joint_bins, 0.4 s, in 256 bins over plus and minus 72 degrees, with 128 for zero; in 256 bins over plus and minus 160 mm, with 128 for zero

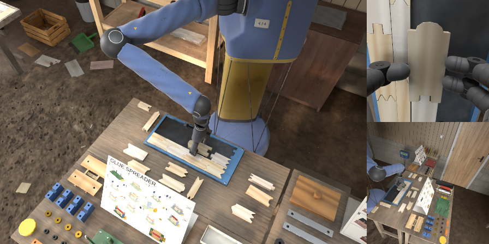R joints 93 56 -120 123 -66 -13 1, 568 -330 50, 0 0 -100, -89 46 0, 44, tips 0 -35 159, 15 31 160, -15 31 160. Torso joints 779. Base. Camera 1330 -368 1326, -58 -3 -81, -4 100 -1

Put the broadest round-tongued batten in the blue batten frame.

128 128 128 128 128 128 128 50 128 128 128 128 128 128 128 128 128 128 128 128 128
